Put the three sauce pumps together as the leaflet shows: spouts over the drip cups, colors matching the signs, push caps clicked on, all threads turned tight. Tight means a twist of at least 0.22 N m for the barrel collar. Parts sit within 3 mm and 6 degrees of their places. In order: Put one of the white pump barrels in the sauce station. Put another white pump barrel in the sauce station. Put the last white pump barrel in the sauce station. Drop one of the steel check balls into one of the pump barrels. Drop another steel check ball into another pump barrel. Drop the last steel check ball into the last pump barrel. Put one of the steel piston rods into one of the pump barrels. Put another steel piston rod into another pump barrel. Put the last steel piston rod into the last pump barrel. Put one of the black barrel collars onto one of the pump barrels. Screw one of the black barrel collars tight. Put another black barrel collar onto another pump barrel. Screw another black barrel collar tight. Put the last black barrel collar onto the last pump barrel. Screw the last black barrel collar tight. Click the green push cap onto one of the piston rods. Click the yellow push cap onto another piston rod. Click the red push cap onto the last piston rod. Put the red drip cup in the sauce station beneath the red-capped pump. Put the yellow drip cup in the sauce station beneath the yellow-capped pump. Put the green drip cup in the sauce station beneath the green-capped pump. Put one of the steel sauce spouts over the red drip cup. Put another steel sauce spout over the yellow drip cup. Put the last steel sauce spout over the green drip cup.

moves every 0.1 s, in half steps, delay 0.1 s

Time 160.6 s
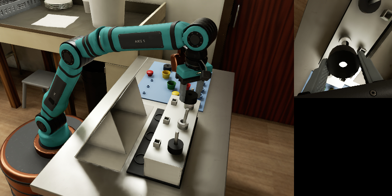C535 R542622426500600501408500461053

hold
R498518504
R498538504
R498546504
R497540503
R498536504
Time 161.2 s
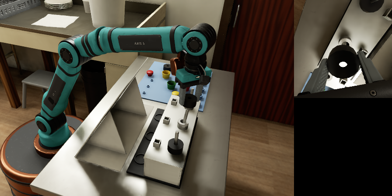C535 R542629426500600501408500461053

R498536504
R499536502
R497536503
R497536503
R493538506
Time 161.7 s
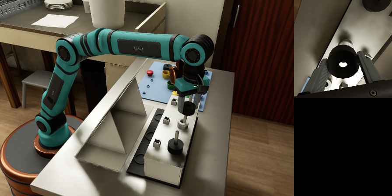C535 R542637426500600501408500461053

R490544509
R486552512
R490554509
R493548506
R497536503
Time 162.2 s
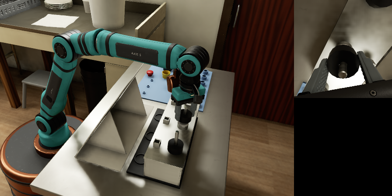C535 R540648427500600501408500461053

R498524504
hold
hold
R499504502
hold
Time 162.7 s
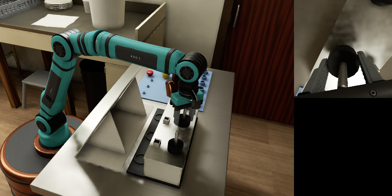C535 R540651428500600500408500461053

hold
R499504502500526500500
R500504500500558500500
R498504499502594501500
R498502499502620501500
R498498502500634500500
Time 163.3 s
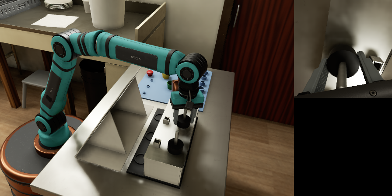C535 R540652427500600500401500516053

R498498502500640500500
R499498502500640500500
R497498504500640500500
R498498504500640500500
R499498504500640500500
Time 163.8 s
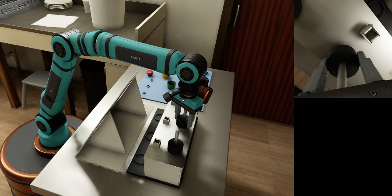C535 R540652427500600500454500589053

R498498504500640500500
R499500504500640500500
R498500504500640500500
R499500504500640500500
R498500505500642500500
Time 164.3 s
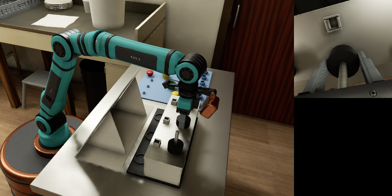C535 R540652427500600500552500585053

R498500504500642500500
R498500504500640500500
R499500504500640500500
R498500504500640500500
R499500504500640500500
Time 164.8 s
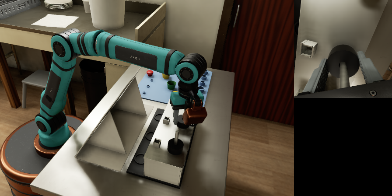C535 R540652427500600500600500498053

R498500504500640500500
R499500504500640500500
R500500504500642500500
R498500504500638500500
R499500504500622500500
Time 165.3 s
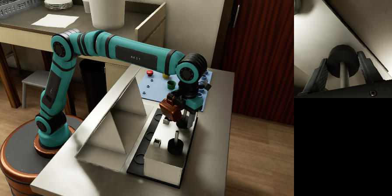C535 R540652427500600500540500409053

R498500503500602500500
R499500504500574500500
R499500504500548500511
R498500504500526500500
hold
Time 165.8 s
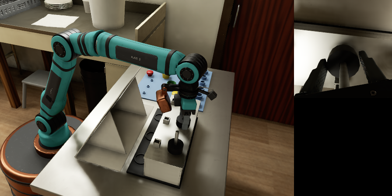C535 R541652428500600500498500400064

R498496502
hold
hold
hold
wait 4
R498496500500474500500
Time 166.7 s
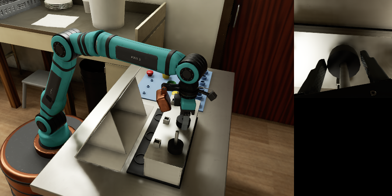C535 R540652428500600500496500400064

R498496502500444500500
R498496502500408500500
R498496502500386500500
R498496501500372500500
R497498501500366500500
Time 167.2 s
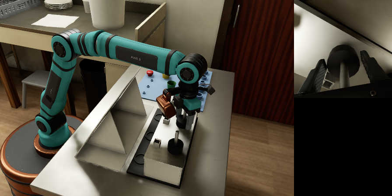C535 R540652427500600500564500424064

R498498503500364500500
R497498503499364499500
R498496504499364498500
R499496503499364498500
R498496502500364500500
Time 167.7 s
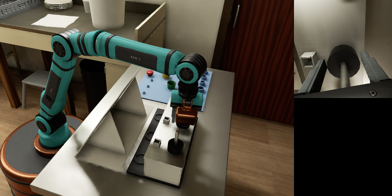C535 R540652428500600500600500504064

R498498502500366500500
R498498501500366500500
R499498502500366500500
R499496502500364500500
R499498501500364500500
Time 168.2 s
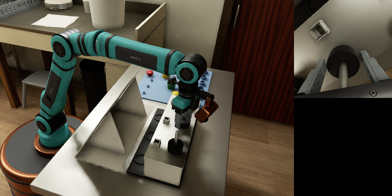C535 R540652428500600500542500591064

R498496501500364500500
R498498501500364500500
R498496502502364500500
R498498502502366500500
R499496502500366500500
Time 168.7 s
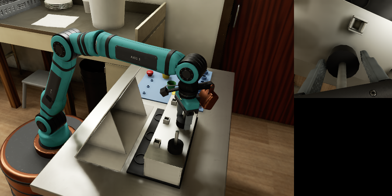C535 R540652427500600500455500589064

R499498502500366500500
R499498502500364500500
R498498501500366500500
R499496503500382500500
R499496503500402500500
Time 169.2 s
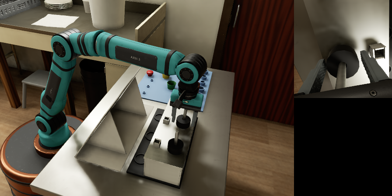C535 R540652427500600500401500513064

R498496502500430500500
R498498502500454500460
R498498502500476500460
R500498502500490500460
R498498502500498500490
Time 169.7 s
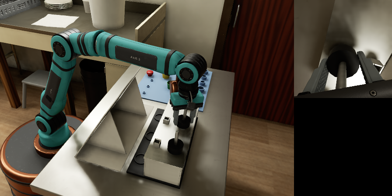C535 R540652427500600500402500478052

R498498502500500500490
R498498502500500500490
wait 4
R498498502500526500500
R498498502500556500500
R498498502500592500500
R498498502500616500500
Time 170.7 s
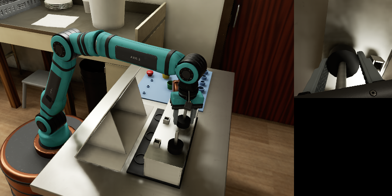C535 R540652427500600500401500513052

R498500502500630500500
R498500502500634500500
R499500503500636500500
R497500502500636500500
R497500503500636500500
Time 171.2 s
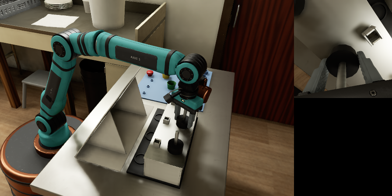C535 R540652427500600500447500585052

R498500503500636500500
R497500501500636500500
R498500502500636500500
R498500502500636500500
R499500502500636500500
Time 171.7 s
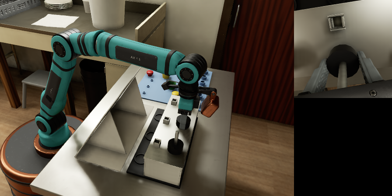C535 R540652427500600500543500590052

R497500504500636500500
R497500502500636500500
R497500503500636500500
R498500503500636500500
R497500503500638500500
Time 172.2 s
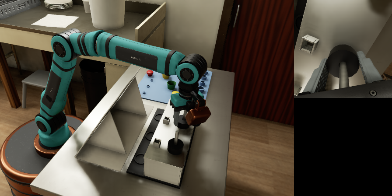C535 R540652427500600500599500513052

R498500502500638500500
R498500502500636500500
R499500502500636500500
R499500503500636500500
R497500503500634500500
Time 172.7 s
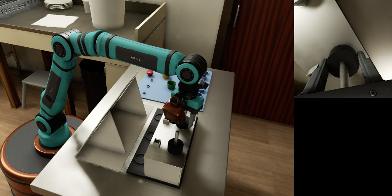C535 R540653427500600500564500423052

R497500503500618500500
R498500504500598500500
R497500501500570500500
R498500502500548500512
R498500502500526500500
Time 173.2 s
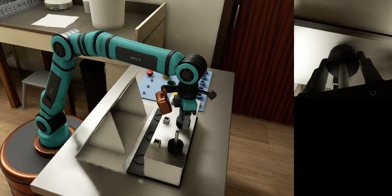C535 R540653427500600500502500400063

hold
hold
hold
hold
R498496502500474500500
R498496502500444500500
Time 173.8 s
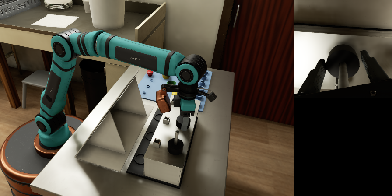C535 R540653427500600500497500400064

R498496502500410500500
R500496502500386500500
R500496502498372500500
R498496504498366499500
R498498503498364499500
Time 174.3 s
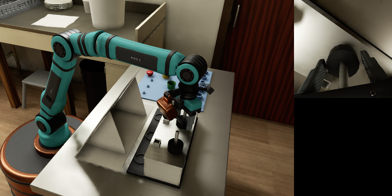C535 R540653427500600500564500424064

R497498503500364500500
R499498503500364500500
R499496503500364500500
R498496502500364498500
R498496502500366498500
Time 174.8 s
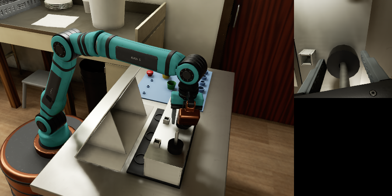C535 R540653427500600500599500514064

R498498501500366500500
R499498502500366500500
R499498502500364500500
R499496501500364500500
R498496501500364500500
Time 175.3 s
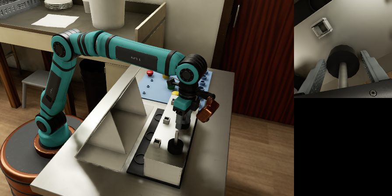C535 R540653427500600500542500591064

R499496503500364500500
R498498502502364500500
R498498502502366500500
R498498501500366500500
R499498502500366500500
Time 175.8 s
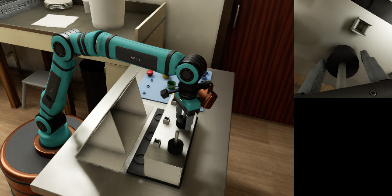C535 R540653427500600500446500584064

R499496502500364500500
R500496503500366500500
R499498503500382500500
R499498503500402500500
R498498502500430500500
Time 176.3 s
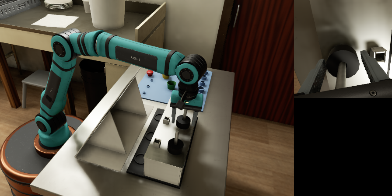C535 R540653427500600500400500499064

R498496502500454500460
R498496502500476500460
R498496502500490500460
R498496502500498500490
R498496502500500500490
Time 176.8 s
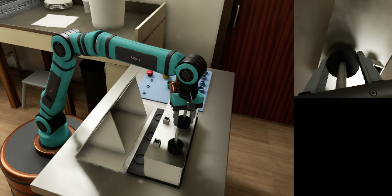C535 R540653427500600500402500478051

R498496502500500500490
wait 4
R498498502500526500500
R498498502500556500500
R498498502500592500500
R498498502500616500500
R498498502500630500500
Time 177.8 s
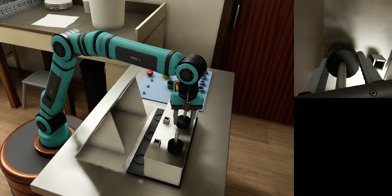C535 R540653427500600500401500513051

R498498502500634500500
R498498501500636500500
R497498502500636500500
R497498503500636500500
R496498502500636500500
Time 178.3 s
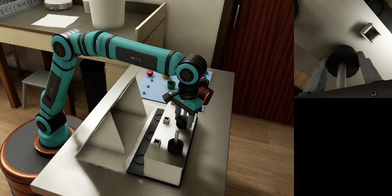C535 R540653427500600500465500594051

R497498501500636500500
R498498502500636500500
R498498502500636500500
R497498503500636500500
R497498504500634500500
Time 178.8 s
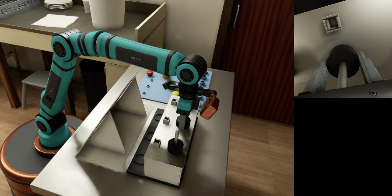C535 R540653427500600500561500579051

R497498502500634500500
R497498503500636500500
R498498503500636500500
R497498503500636500500
R498498504500636500500
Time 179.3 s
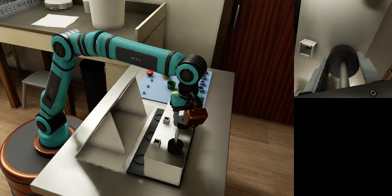C535 R540653427500600500600500492051

R498498502500636500500
R499498502500636500500
R497498504500634500500
R497498503500632500500
R497498503500618500500
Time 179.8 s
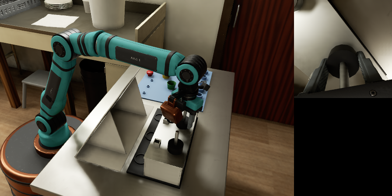C535 R540653427500600500556500417051

R498498504500598500500
R499498504500570500500
R498498502500546500513
R498498502500524500500
hold
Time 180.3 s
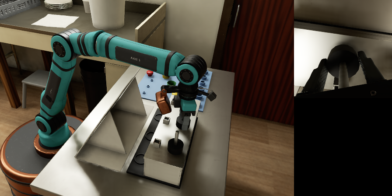C535 R540653427500600500499500400064

hold
hold
R498498502500500500500
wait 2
R500496502500472500500
R500496502500440500500
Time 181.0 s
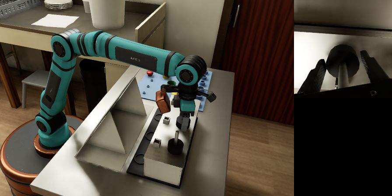C535 R540653427500600500505500400064

R500496502500406500500
R498496504500384500500
R497496503500370500500
R498498504498364499500
R499498502498364499500
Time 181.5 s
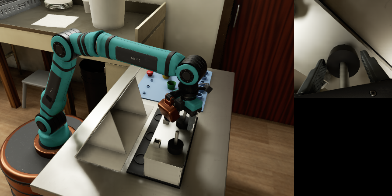C535 R540653427500600500573501432064

R499498501499364499500
R498496501500364500500
R499496503500364500500
R498496502500364500500
R498498502500362500500
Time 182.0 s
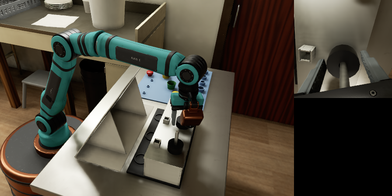C535 R540653427500600500597500526064

R498498501501362498500
R499498502501364498500
R499496502501364498500
R500496503500364500500
R499498503500364500500
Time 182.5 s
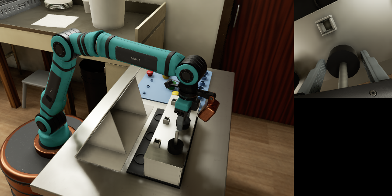C535 R540653427500600500529500596064

R499498502500364500500
R498498502500362500500
R498496502500362500500
R497496501500364500500
R499496502500364500500
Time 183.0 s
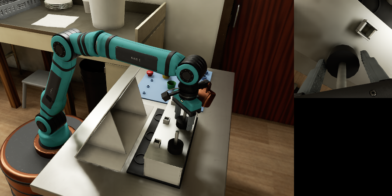C535 R540653427500600500434500575064

R499498502500364500500
R498498501500362500500
R499498503500364500500
R499496502500378500500
R498496502500398500500
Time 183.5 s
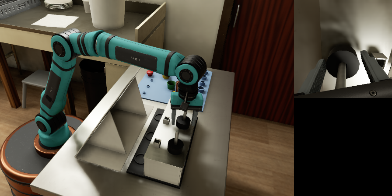C535 R540653427500600500401500486064

R498496502500424500500
R498498501500448500460
R499498502500472500460
R499498502500488500460
R498498504499498502490
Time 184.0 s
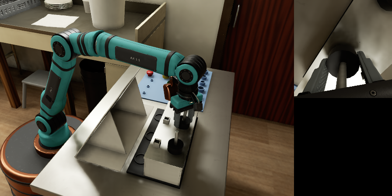C535 R540653427501600500413501450052

R498498503499500502490
R498498503499500502490
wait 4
R497498501499528502500
R499498502499560502500
R497498501499594502500
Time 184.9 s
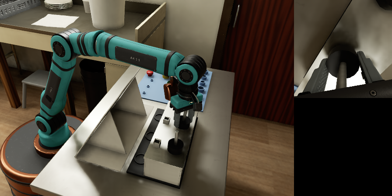C535 R540653427501600500405501469052

R497498501500616500500
R498498501500630500500
R498498502500636500500
R498498502500636500500
R499498503501636502500
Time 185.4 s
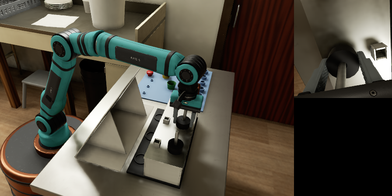C535 R540653427500600500414501551052

R498498504501636502500
R497498503500636500500
R498498503500636500500
R497498503500636500500
R498498501500636500500
